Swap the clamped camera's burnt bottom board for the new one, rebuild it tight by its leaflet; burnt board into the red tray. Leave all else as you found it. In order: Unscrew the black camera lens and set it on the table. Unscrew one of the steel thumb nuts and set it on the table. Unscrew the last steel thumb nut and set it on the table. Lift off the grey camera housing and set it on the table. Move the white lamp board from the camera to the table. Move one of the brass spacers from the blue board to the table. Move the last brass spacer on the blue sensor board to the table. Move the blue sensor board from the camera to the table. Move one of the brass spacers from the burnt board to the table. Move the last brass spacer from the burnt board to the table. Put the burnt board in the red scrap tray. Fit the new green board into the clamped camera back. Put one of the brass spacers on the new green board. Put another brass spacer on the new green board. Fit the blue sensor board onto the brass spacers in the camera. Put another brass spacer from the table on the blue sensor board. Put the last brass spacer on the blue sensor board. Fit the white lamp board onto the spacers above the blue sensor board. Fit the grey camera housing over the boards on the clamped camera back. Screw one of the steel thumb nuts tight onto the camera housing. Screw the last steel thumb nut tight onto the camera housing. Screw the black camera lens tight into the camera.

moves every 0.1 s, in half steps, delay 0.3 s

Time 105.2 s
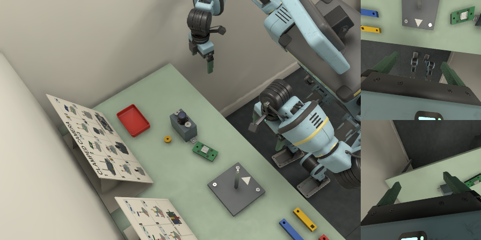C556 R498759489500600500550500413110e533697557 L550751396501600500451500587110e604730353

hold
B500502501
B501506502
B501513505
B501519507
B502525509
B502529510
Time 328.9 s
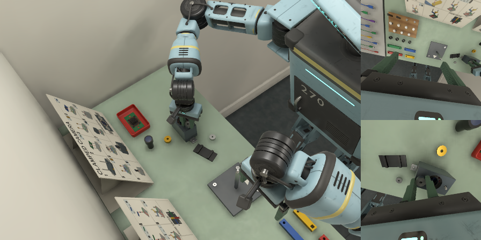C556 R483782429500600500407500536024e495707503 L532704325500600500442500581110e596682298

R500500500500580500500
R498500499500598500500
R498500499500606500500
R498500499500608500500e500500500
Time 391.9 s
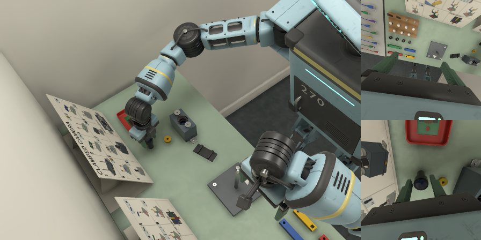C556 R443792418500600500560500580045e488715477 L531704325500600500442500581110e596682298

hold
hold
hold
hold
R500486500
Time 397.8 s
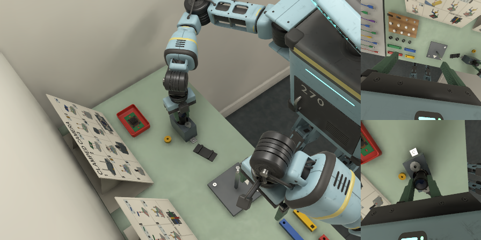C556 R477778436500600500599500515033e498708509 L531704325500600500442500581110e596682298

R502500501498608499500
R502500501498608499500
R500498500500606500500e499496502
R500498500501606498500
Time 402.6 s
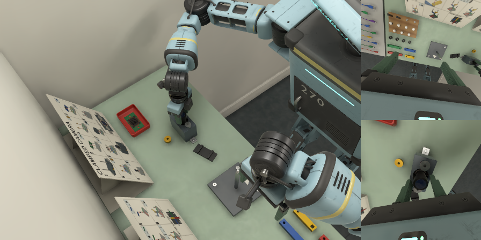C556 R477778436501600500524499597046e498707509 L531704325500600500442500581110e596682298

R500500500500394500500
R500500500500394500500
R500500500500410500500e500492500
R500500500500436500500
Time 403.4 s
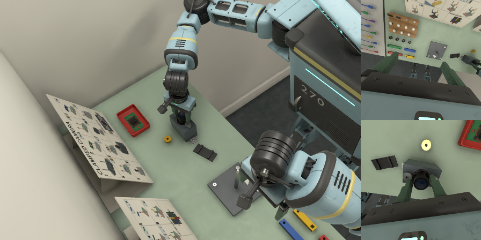C556 R477778436500600500411500545037e498706509 L531704325500600500442500581110e596682298

hold
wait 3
R500500500500526500500
R500500500500554500500
R500500500498578499500
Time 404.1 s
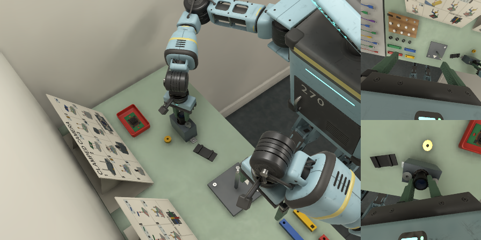C556 R477778436500600500411500545033e498706509 L531704325500600500442500581110e596682298

R500500500498598499500
R500500500500606500500
R500500500500606500500e499498497
R500500500500608500500
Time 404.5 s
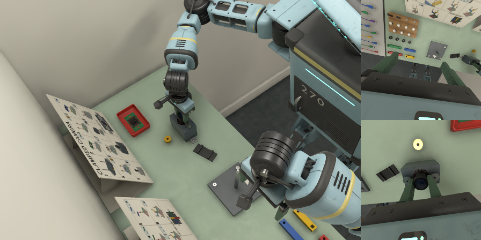C556 R477778436500600500450500586033e498707509 L531704325500600500442500581110e596682298

R500500500500608500500
R500500500500608500500
R500500500498606499500
R500500500498608499500e500496500
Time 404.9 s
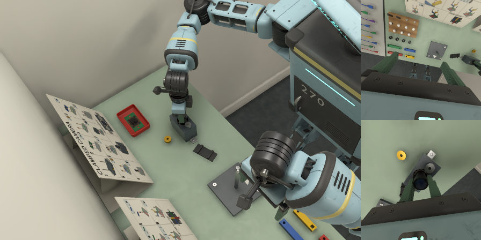C556 R477778436500600501529499596033e498707509 L531704325500600500442500581110e596682298

R500500500500608500500
R498500499500606500500
R498500499500608500500
R500500500500610500500
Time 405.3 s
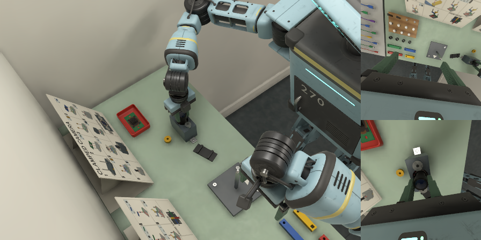C556 R477778436500600500590500544033e498707509 L531704325500600500442500581110e596682298

R500500500500608500500
R500500500500608500500e499496502
R500500500500608500500
R500500500500608500500
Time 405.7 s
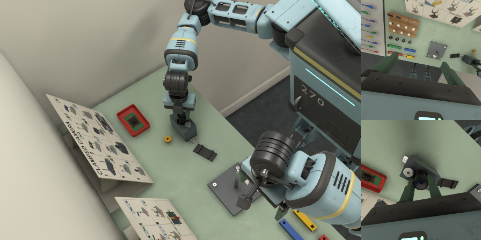C556 R477778436501600500593500464033e498708509 L531704325500600500442500581110e596682298

R500500500500608500500
R500500500500608500500
R500500500500606500500
R500500500500608500500e500496500
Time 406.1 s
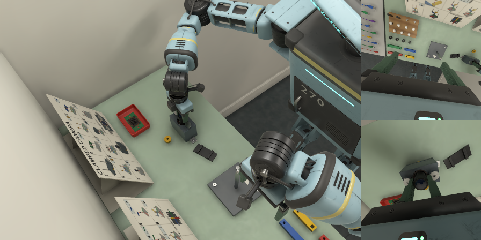C556 R477778436501600500536500407033e498708509 L531704325500600500442500581110e596682298

R500500500500608500500
R500500500500608500500
R500500500500608500500
R500500500500608500500
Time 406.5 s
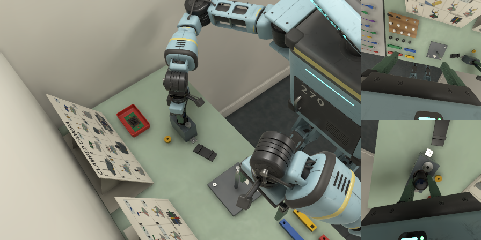C556 R477778436501600500456500410033e499708509 L531704325500600500442500581110e596682298

R500500500500602500500
R500500500500578500500e499494502
R500500500500548500500
R500500500500524500500
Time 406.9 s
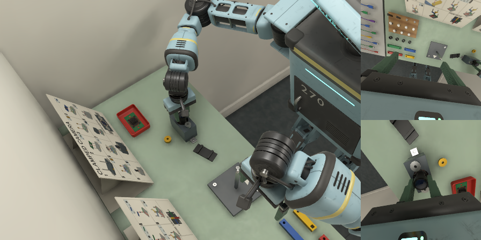C556 R477778436500600500405500469033e499710509 L531704325500600500442500581110e596682298

hold
hold
R500500500500500500513
hold
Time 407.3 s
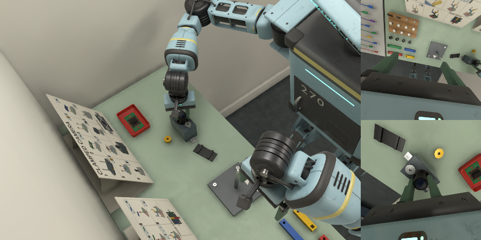C556 R477778436500600500400500491033e499709509 L531704325500600500442500581110e596682298

hold
hold
R500500500500496500500
R500500500500474500500
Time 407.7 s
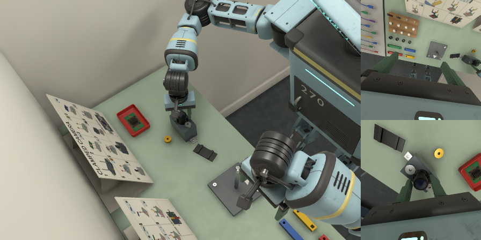C556 R477778436500600500400500492046e499709509 L531704325500600500442500581110e596682298

R500500500500448500500
R500500500500422500500
R500500500500402500500
R500500500500394500500
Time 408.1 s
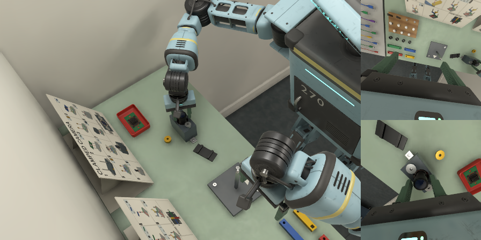C556 R477778436500600500404500472046e499709509 L531704325500600500442500581110e596682298

R500500500500394500500
R500500500500392500500e498492499
R500500500500392500500
R500500500500392500500
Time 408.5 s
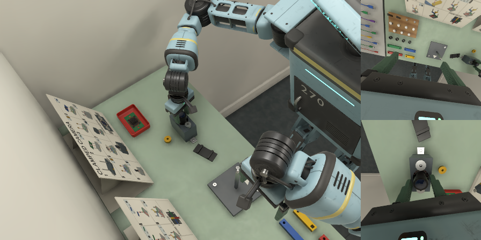C556 R477778436500600500452500412046e499709509 L531704325500600500442500581110e596682298

R500500500500392500500
R500500500500394500500
R500500500500392500500e499494497
R500500500500392500500
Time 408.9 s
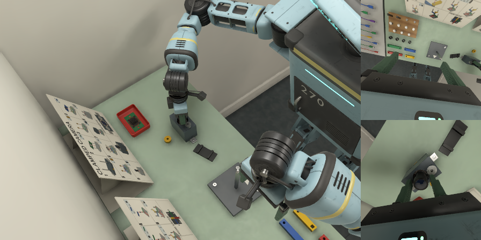C556 R477778436501600500531500405046e498708509 L531704325500600500442500581110e596682298

R500500500500392500500
R500502500500392500500
R498500499499392502500
R500500500500392500500e498494499
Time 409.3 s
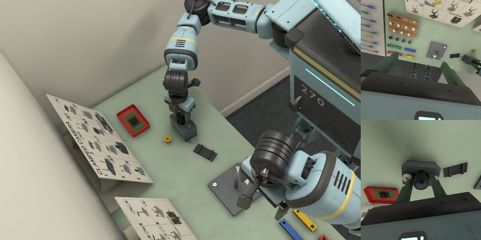C556 R477779437501600500591499458046e498708509 L531704325500600500442500581110e596682298

R500500500500392500500
R500498500500392500500
R500498500500392500500
R500500500499392502500
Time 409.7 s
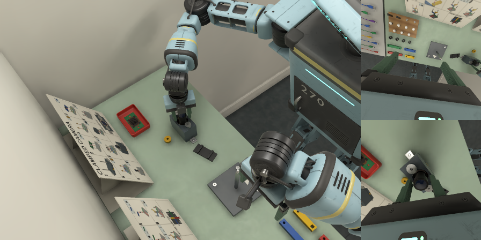C556 R477779436501600500592499539046e498707509 L531704325500600500442500581110e596682298

R500502500499392502500e499494497
R500500500500392500500
R500498500500394500500
R500500500502392501500
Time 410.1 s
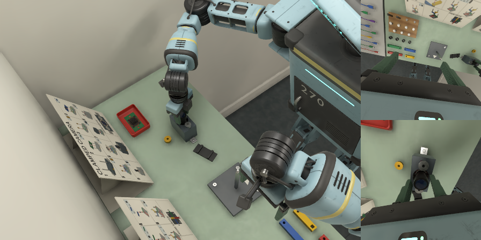C556 R477779437500600500533500594046e498707509 L531704325500600500442500581110e596682298

R500500500500392500500
R500500500500394500500e499492502
R500502500500398500500
R500500500500422500500
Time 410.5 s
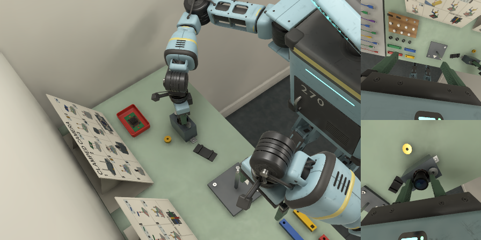C556 R477778436500600500454500589046e498707509 L531704325500600500442500581110e596682298

R500500500500450500500
R500500500500478500500
R500500500500494500500
hold
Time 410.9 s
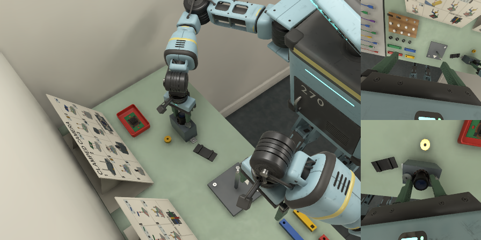C556 R477779436500600500412500548046e498706509 L531704325500600500442500581110e596682298

R500500500500500500475
hold
hold
hold
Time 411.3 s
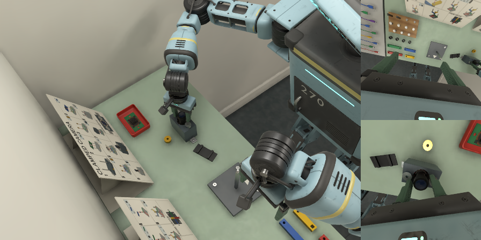C556 R477779436500600500411500545046e498706509 L531704325500600500442500581110e596682298

hold
hold
R500500500500526500500
R500500500500554500500
R500500500500578500500
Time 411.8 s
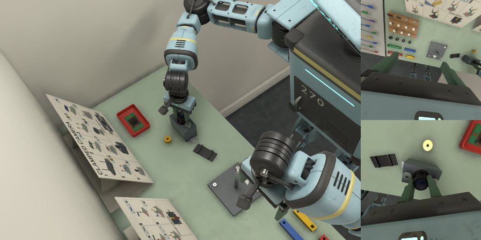C556 R477779436500600500412500548033e498706509 L531704325500600500442500581110e596682298

R500500500500598500500
R500500500500606500500e500498500
R500500500500608500500
R500500500500608500500
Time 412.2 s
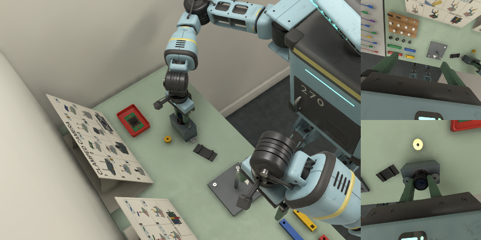C556 R477779436500600501449500586033e498707509 L531704325500600500442500581110e596682298

R500500500500608500500
R500500500500606500500
R500500500500608500500e500496500
R500500500500608500500
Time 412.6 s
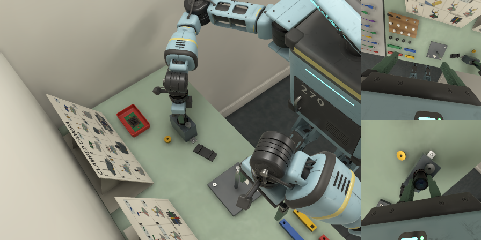C556 R477779436500600501538499592033e498707509 L531704325500600500442500581110e596682298

R500500500500608500500
R500500500500608500500
R500500500500608500500
R500500500500608500500e499498502
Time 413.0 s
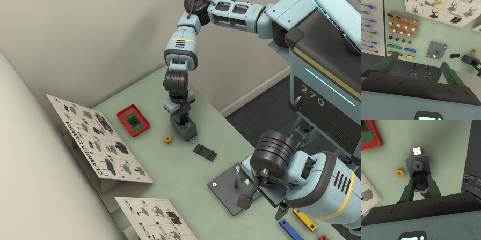C556 R477779437501600501590499544033e498707509 L531704325500600500442500581110e596682298

R500500500499608502500
R498500499499608502500
R498500499500606500500
R500500500500606500500
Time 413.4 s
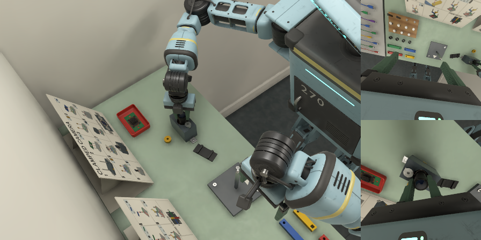C556 R477779437500600500589500454033e498708509 L532704325500600500442500581110e596682298

R500500500500608500500e500498500
R500500500500608500500
R498500499500608500500
R500500500500608500500
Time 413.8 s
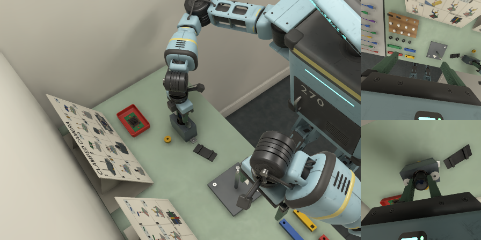C556 R477779436501600500537500407033e498708509 L531704325500600500442500581110e596682298

R500500500500608500500
R500500500499608502500e500496500
R500500500500608500500
R500500500500608500500
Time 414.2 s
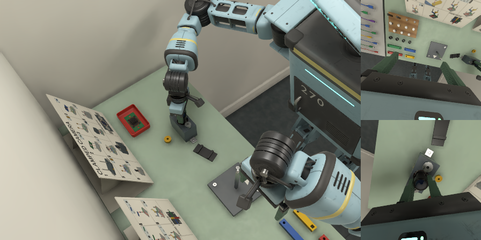C556 R477779436501600500448500415033e499709509 L531704325500600500442500581110e596682298

R500500500500604500500
R500500500500578500500
R500500500500548500500
R500500500500524500500
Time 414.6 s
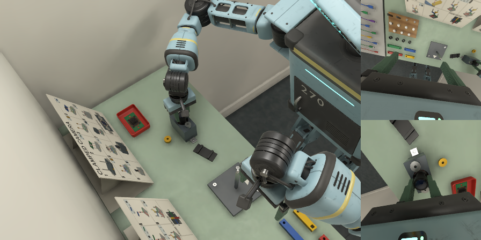C556 R477779436500600500405500469033e499709509 L531704325500600500442500581110e596682298

hold
hold
R500500500500500500513
hold
